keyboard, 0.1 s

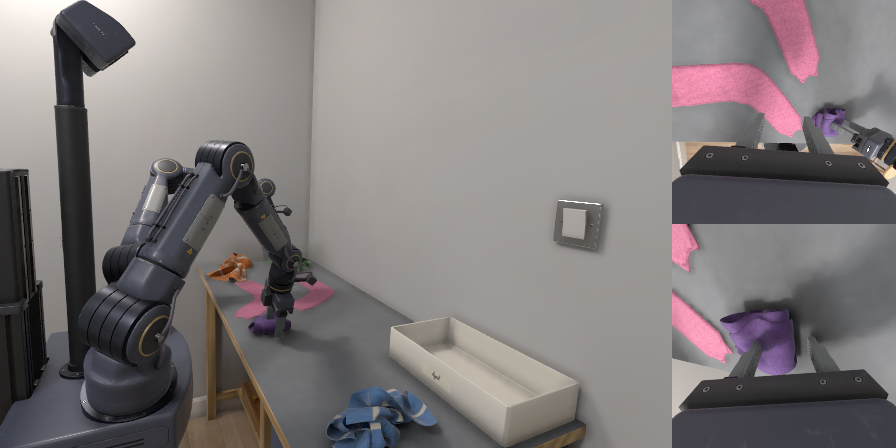R -157 440 1035, -15 95 27, 46 31 -83, 66. L -215 299 1296, 14 97 -21, 54 -26 -80, 55. Base. Camera 1231, 1 14 99, 100 -4 0

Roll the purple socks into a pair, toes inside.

-
